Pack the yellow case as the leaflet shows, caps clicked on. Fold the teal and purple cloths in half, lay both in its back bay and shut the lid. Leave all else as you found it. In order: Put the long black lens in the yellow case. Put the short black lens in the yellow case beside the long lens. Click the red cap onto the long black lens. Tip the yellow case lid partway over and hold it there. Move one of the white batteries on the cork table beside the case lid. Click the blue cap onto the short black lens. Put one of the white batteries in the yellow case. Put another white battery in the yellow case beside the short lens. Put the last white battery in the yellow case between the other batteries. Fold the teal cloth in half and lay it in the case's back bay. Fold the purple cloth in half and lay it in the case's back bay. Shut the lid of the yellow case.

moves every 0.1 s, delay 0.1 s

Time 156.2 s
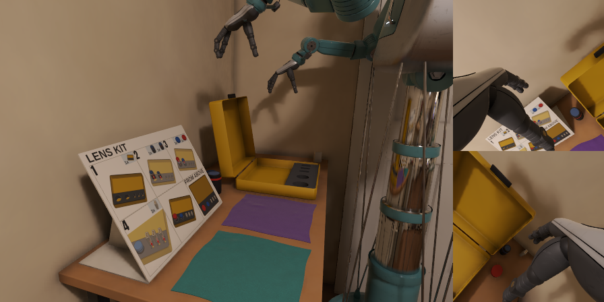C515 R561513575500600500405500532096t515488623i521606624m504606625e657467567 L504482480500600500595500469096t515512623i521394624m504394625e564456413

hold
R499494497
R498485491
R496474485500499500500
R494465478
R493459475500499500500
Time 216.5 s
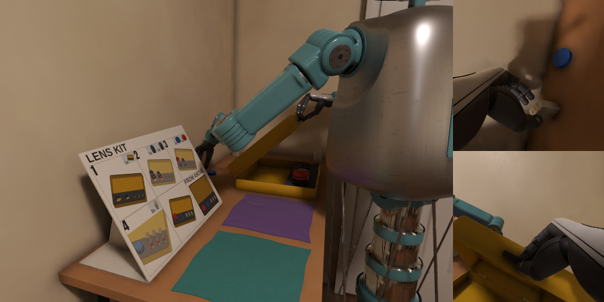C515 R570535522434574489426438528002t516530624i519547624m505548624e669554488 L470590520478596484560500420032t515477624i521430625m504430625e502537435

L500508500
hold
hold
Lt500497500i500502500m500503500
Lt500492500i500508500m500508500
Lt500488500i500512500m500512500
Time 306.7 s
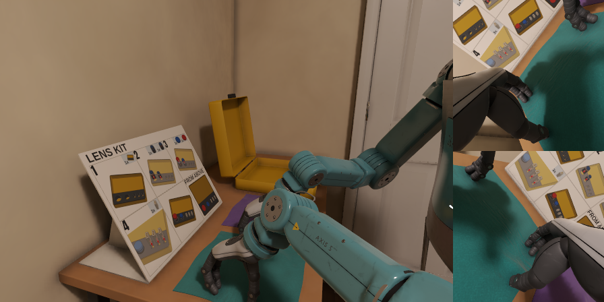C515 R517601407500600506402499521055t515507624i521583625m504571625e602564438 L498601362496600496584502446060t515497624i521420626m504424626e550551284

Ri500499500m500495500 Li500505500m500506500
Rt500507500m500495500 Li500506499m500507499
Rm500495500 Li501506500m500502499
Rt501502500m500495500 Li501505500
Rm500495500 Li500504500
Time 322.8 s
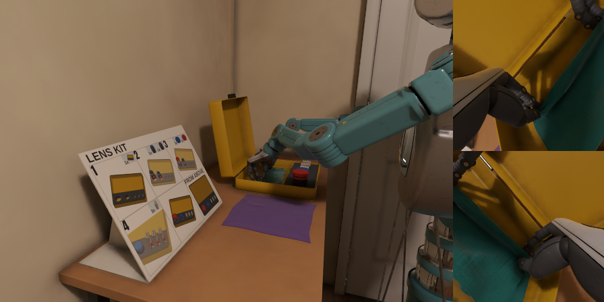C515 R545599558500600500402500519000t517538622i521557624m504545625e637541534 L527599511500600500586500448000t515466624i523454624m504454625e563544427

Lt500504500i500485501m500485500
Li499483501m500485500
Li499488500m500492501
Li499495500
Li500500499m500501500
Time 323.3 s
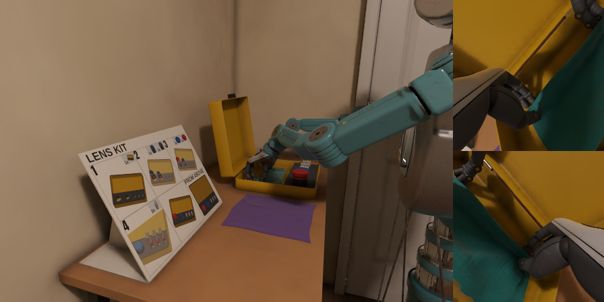C515 R545599558500600500402500519000t517538622i521557624m504545625e637541534 L527599511500600500586500448018t515470624i521437626m504436625e563544427

Rt499506498m501498498 L498499501501500501500m500501500
Rt499500500i500502500m501506499 L496498502502500503500
R499500501501500501500t498495502i500505501m500515501 L495498502502500505500
R497499501501500503500t498492503i500506502m500512500 L494498502502500506500
R495498502502500505500m500512501 L493498502502500506500
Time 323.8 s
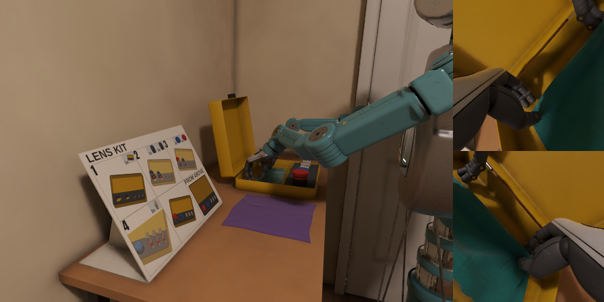C515 R545599558499600501402499519007t516536623i521560624m504555625e637542534 L525598512495600502586505448019t515470624i521437625m504437625e563544426

R494497503502500506500t499496501m500506500 L494497503502500506500
R493498503502500506500 L496492502
R494498502502500505500 L500482500500500500500
R496493501501500504500 L506472497499500497500
R499483500500500501500 L514466495498500494500
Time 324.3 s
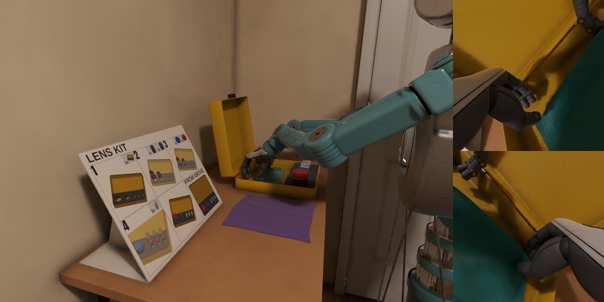C515 R541597559489599504402489519018t515530625i521563625m504563625e639543534 L523593513490599504585511449019t515470624i521437625m504437625e561543425

R505475498499500497500 L517471485496502493500t500506500i500493500m500493500e488492487
R511468496498500495500 L517484471496506494500t500512500i500488500m500488500
R517467489498501493500t500495500i500505500m500505500 L514500458497509496500t500516500i500484500m500485500
R522469478498503493500t500489500i500511500m500511500 L510514453497511499500t500517500i500483500m500484500
R523477467499506494500t500485500i500515500m500515500 L507522451497511501500t500516500i500484500m500484500
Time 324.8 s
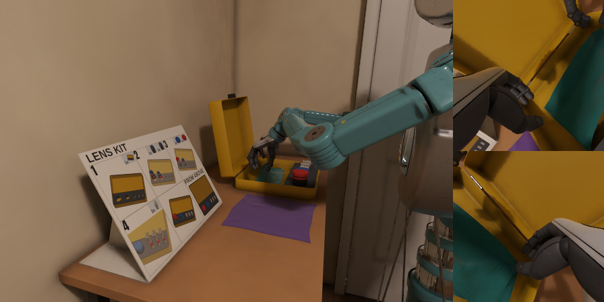C515 R547582556496600502402496520024t515528625i521566625m504566625e644542540 L532584499498600499580501441046t515484624i521423625m504423625e555545408

R522487458500508497500t500483500i500517500m500516500 L506524451498511501500i500490500
R517494458501508499500t500483500i500517500m500517500 L505520457499510501500
R513498467501506499500i500511500m500511500e505510495 L504515468499508500500
R507499480500504499500 L503515478497505499500
R503500492 L501505492
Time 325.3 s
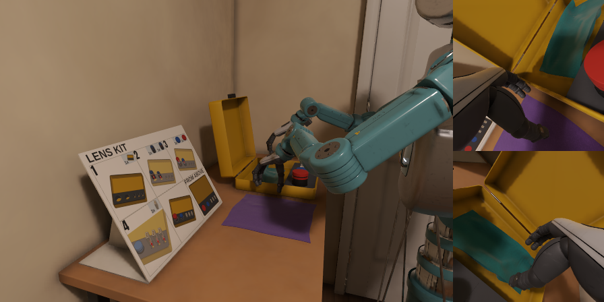C515 R556577537500600503405499532070t515505625i521589626m504589625e649549538 L534594477495600497569501427072t515497624i521409625m504410625e555547386

hold
R500500500
hold
hold
hold
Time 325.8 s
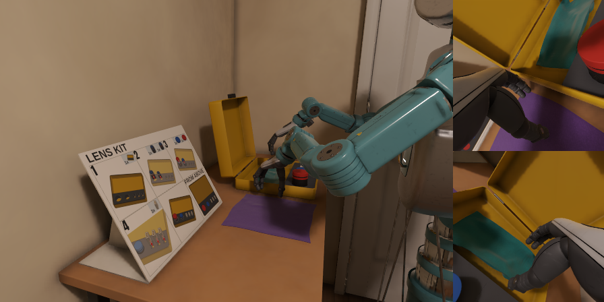C515 R557577536501600503406500533072t515503625i521590626m504590625e649549538 L534595476496600497568500427072t515497624i521410625m504409625e555547386

R499500500
hold
hold
hold
B500502505
B499508518
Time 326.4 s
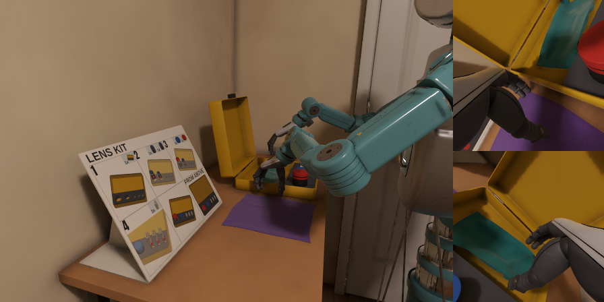C515 R556577535500600503405500532072t515503625i521590626m504590625e648549537 L534595475496600496568500427072t515497624i521410625m504409625e555547385

B497515535
B495521550
B495524557
R500500499 B495523557
B496520549
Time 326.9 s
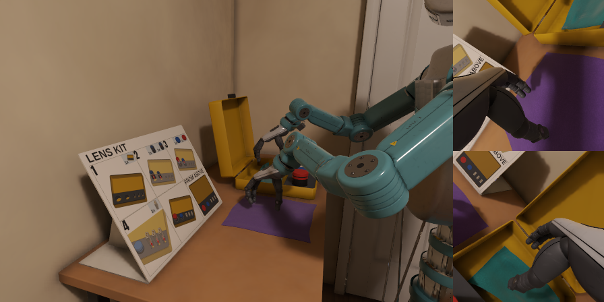C515 R537577507500600503401500517072t515503625i521590626m504590625e630549526 L525595444496600496579500439072t515497624i521410625m504409625e559547363

B497515536
L500500501 B498507518
Le498497500
hold
hold
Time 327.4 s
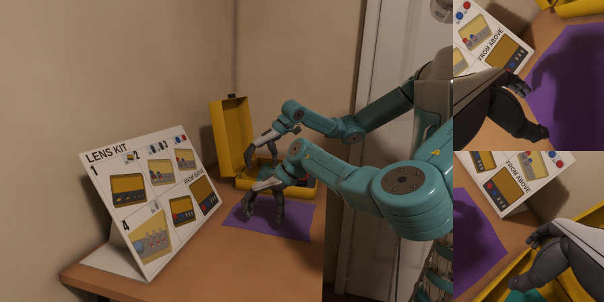C515 R529577491500600503400500508072t515503625i521590626m504590625e617548515 L523595427497600496584500446072t515497624i521410625m504409625e565546345

hold
hold
hold
hold
hold
R504506494500501500500
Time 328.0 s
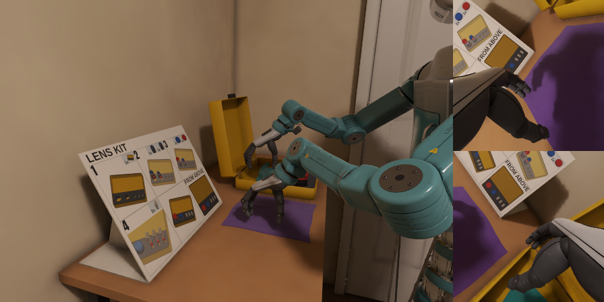C515 R528577490500600503400500508072t515503625i521590626m504590625e617549515 L522595427497600496584500446072t515497624i521410625m504409625e565546345

R509513488501503500500 L499499500
R515520480501505500500
R518525474501506500500
R520528472501506500500
R519527473502506500500
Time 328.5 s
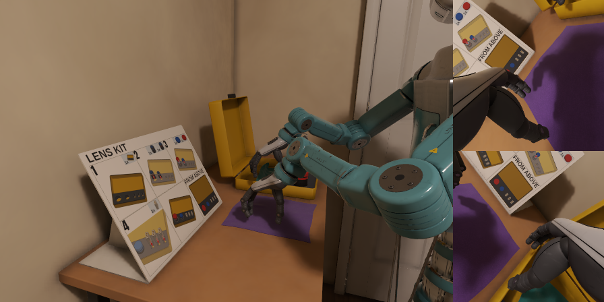C515 R535586481500600504401499515072t515503625i521590626m504590625e622556509 L522595427497600496584500446072t515497624i521410625m504409625e565546345

R515522478501505500500
R511515485501503500500
R506508493
hold
hold
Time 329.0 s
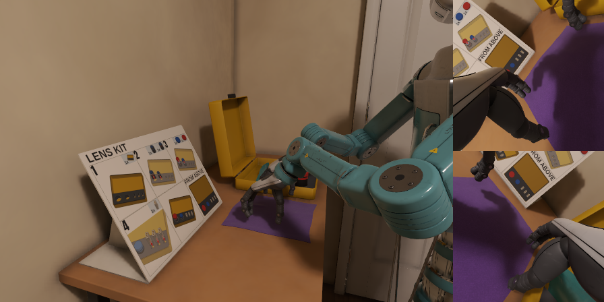C515 R541595473500600506402499521072t515503625i521590626m504590625e625561505 L522595427497600496584500446072t515497624i521410625m504409625e565546345

hold
hold
hold
R500500501 L500500501
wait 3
R500506501 L500506500
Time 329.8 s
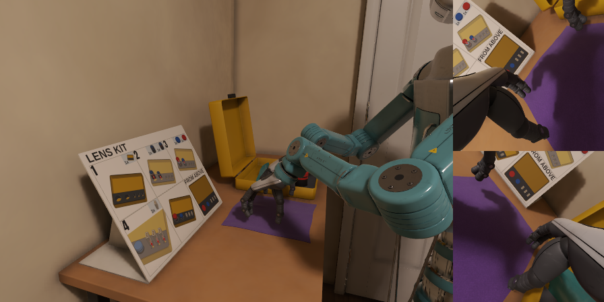C515 R541595473500600506402499521072t515503625i521590626m504590625e625561505 L522595427497600496584500446072t515497624i521410625m504409625e565546345

R500512501 L501512500
R501514500 L501514501
R500512500 L501512501
R500510500 L500510500
R500507500 L500508500
